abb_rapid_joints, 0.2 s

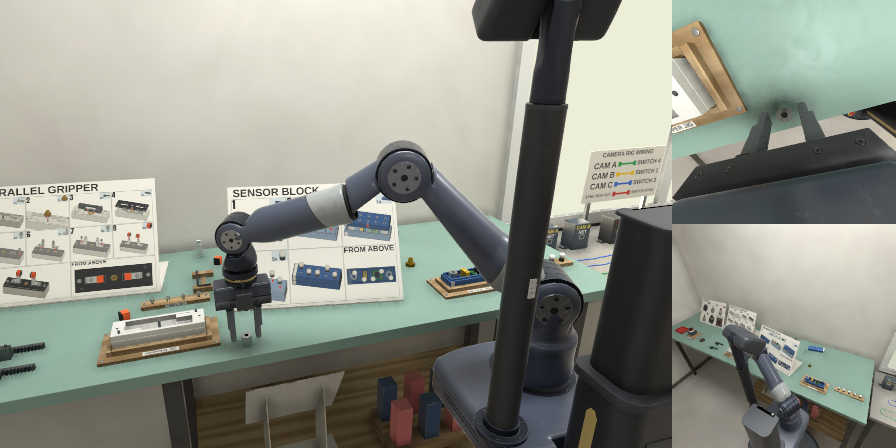R joints -69 54 53 0 73 69, 267 552 30, 0 -1 -100, 1 -100 1, 40. Torso joints 428. Base. Camera -606 602 586, 90 -26 -35, -27 -96 -1
MoveAbsJ [-69.4,54.0,53.0,0.0,73.3,68.7], vmax, fine, tool0;
g_MoveTo 39.8;
Set_torso [428.0];
Set_base [0.0,0.0,0.0];

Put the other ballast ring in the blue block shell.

MoveAbsJ [-69.4,54.0,52.9,-0.1,73.4,68.7], vmax, fine, tool0;
g_MoveTo 0.0;
Set_base [0.0,-0.1,0.0];
